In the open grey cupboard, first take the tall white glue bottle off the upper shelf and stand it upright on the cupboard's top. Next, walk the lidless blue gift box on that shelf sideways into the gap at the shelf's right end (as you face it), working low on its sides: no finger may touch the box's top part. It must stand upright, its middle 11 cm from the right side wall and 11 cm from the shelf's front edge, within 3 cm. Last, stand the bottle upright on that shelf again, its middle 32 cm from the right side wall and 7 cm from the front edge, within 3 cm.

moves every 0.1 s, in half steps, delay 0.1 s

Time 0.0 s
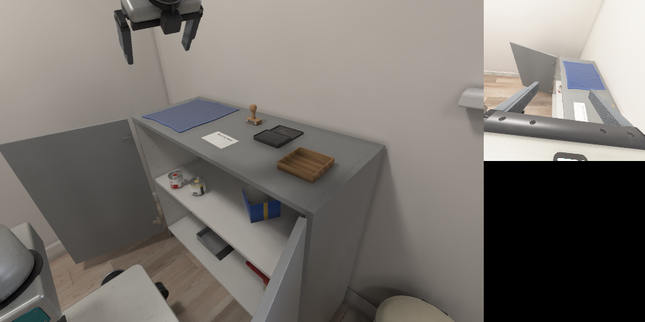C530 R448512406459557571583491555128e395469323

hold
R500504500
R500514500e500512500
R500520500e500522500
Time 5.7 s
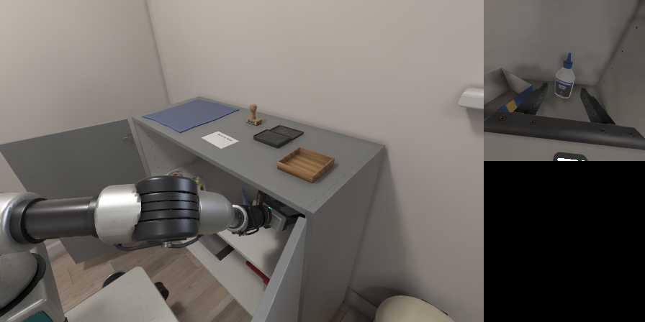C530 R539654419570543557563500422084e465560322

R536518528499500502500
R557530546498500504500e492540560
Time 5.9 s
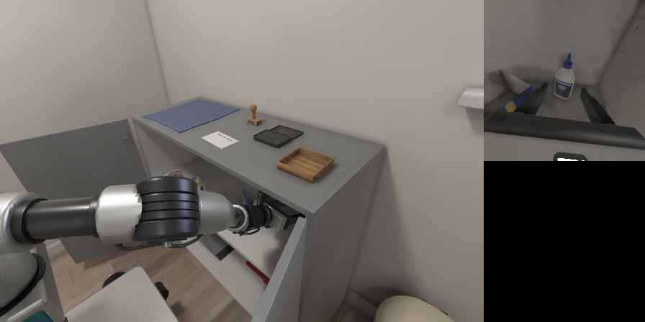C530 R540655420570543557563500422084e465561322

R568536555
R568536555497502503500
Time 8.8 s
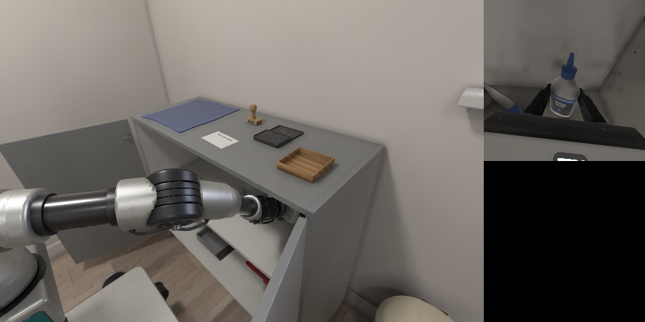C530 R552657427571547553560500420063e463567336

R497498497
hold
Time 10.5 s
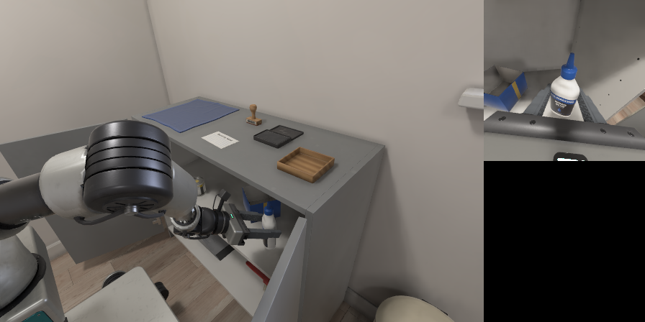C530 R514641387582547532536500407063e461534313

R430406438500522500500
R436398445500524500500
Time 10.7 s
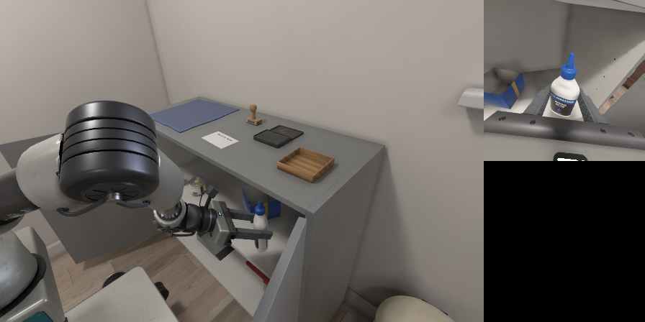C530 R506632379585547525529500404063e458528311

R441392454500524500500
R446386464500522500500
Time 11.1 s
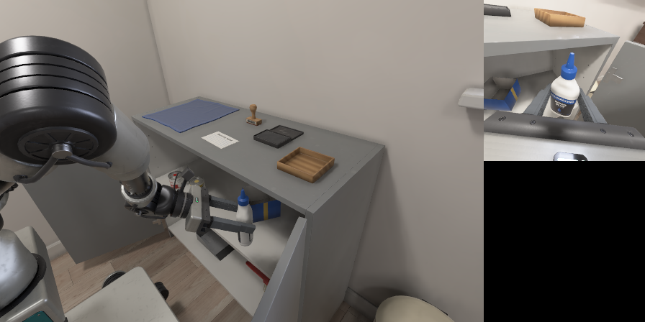C530 R496614370587548513515500401063e450511309

R461374495501518498500
R467372506501516498500e390394504
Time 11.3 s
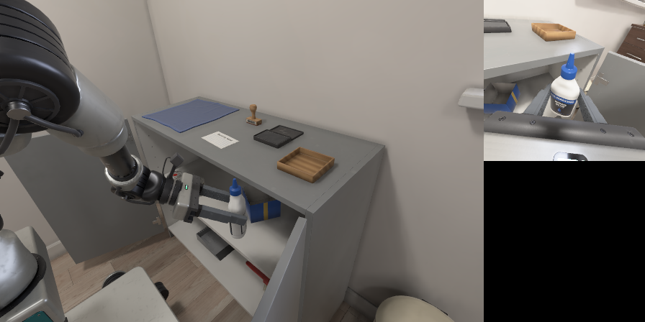C530 R492607369587548509511500401063e442501309

R475370518500512500500e380404502
R482372532500508500500
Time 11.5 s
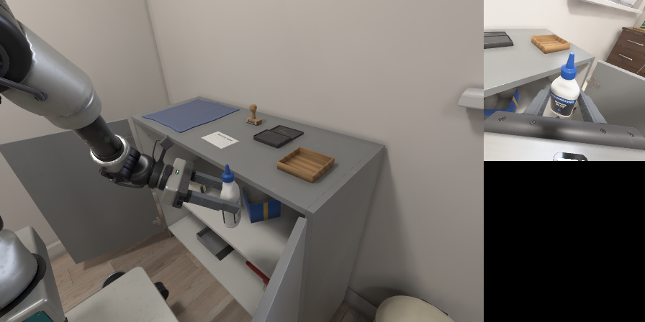C530 R488593368588547504504500400063e433492310

R493380549
R504388567
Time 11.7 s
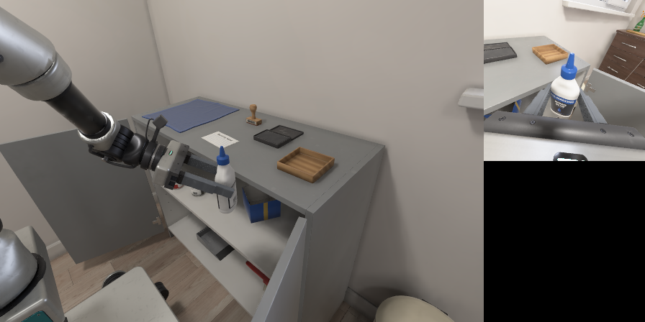C530 R487582370588548501501500400063e422484310

R521406585501496498500e469482517
R534424601501492498500e514506523
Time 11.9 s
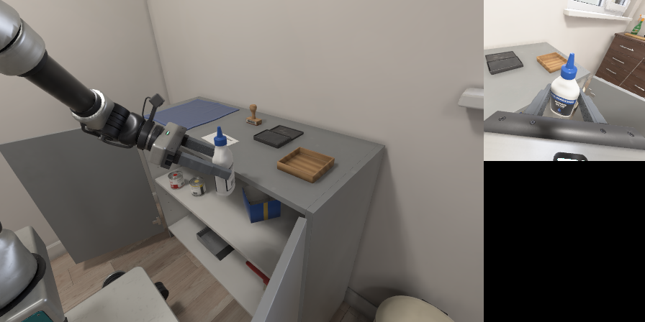C530 R487572375588548500500500400063e414479311

R545454610501488498500e554526531
R553478616500486500500e574540542
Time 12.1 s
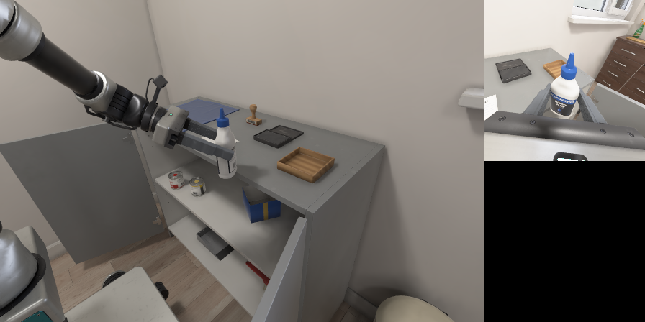C530 R489565383588548502502500400063e414479313

R556504610500486500500e582550547
R553520600501486498500e579554548
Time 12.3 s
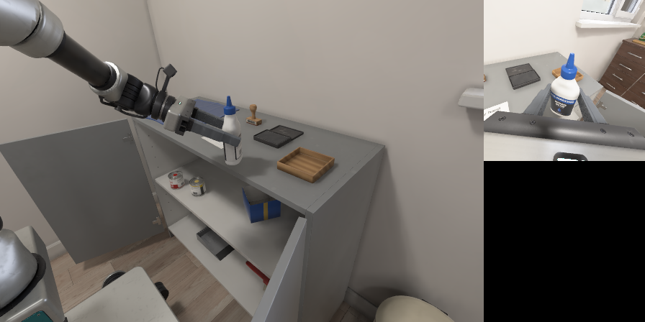C530 R494562393588548505506500400063e420482316

R542536576501490498500
R529544551501492498500
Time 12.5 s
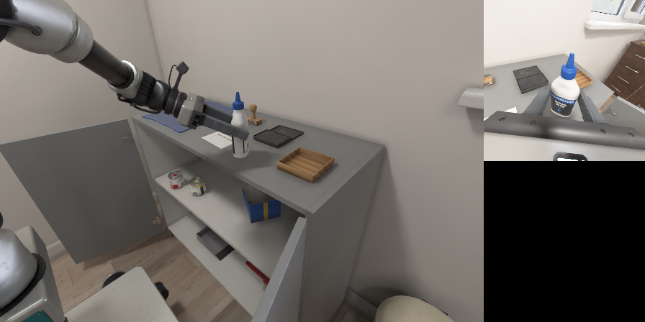C530 R498564402587548508509499400063e427487320

R515540526
R506528511
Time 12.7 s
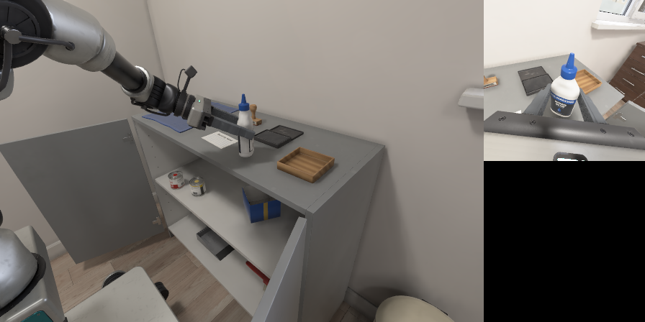C530 R501567408587547510512499401063e432491324

R501514503
hold
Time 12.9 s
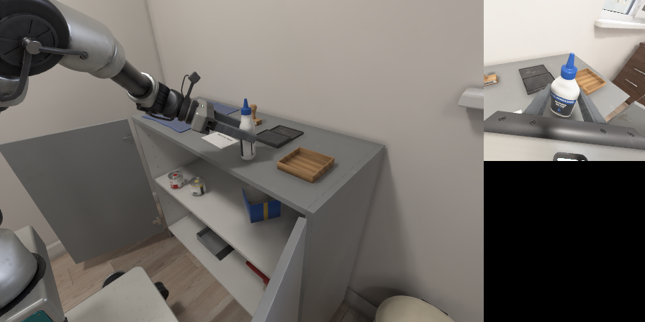C530 R502571409587547511513500401063e434493325

hold
R500504500499500502528
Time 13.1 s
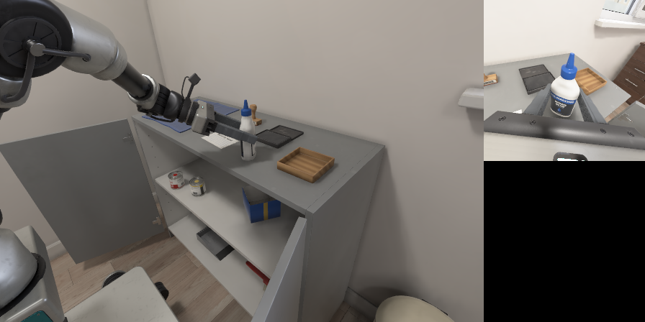C530 R502571409588547511513500401063e435493326

hold
R500502500
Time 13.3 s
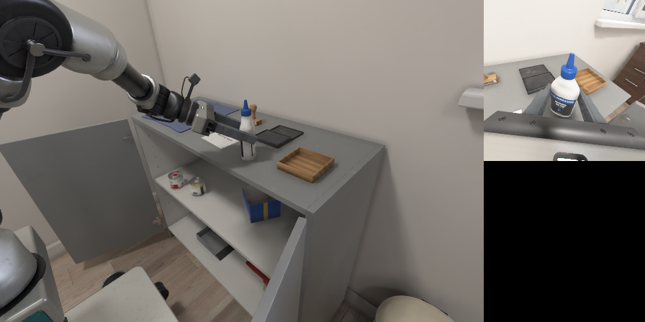C530 R502571409588547511513500401069e435493326

hold
R496498498
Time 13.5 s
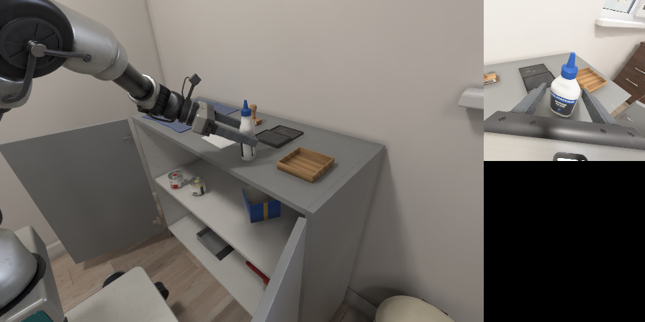C530 R502571409587547511513500401091e435493326

R477496497
R453492493
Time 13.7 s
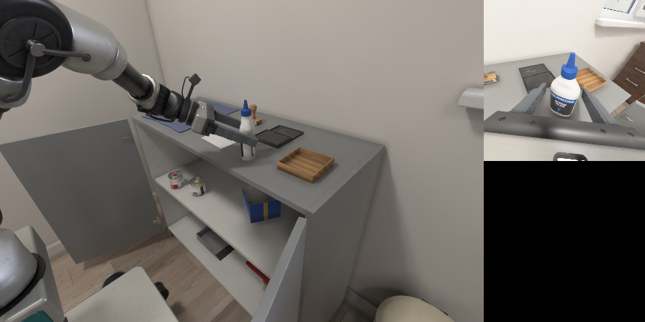C530 R502571409587547511513500401091e435493326

R421488491
R399490488e459468500
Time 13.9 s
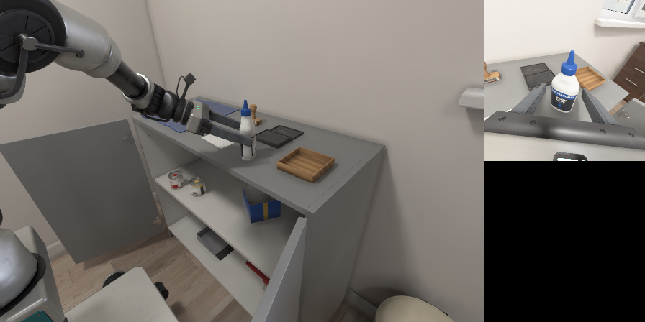C530 R497570409587547511513500401091e433492326

R384498488502500501500e459470505
R376510489501498503500e463476511
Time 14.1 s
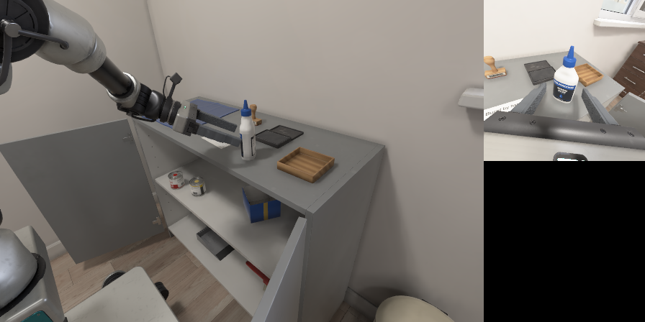C530 R488569408587547511513500401091e429489326

R376526491502498505500e471482518
R377540494502496505500e481492529
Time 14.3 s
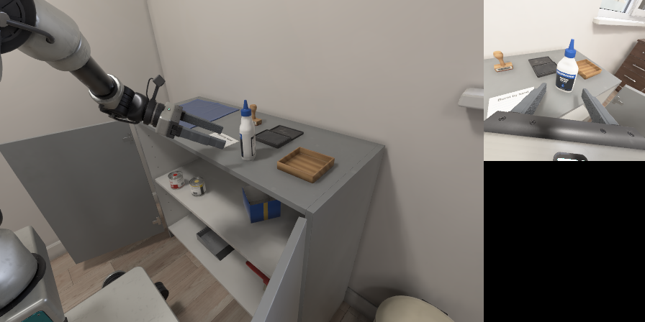C530 R478570407587548512514501401091e426486326

R383556499504494506500e497506542
R392570505504494506500e513520557
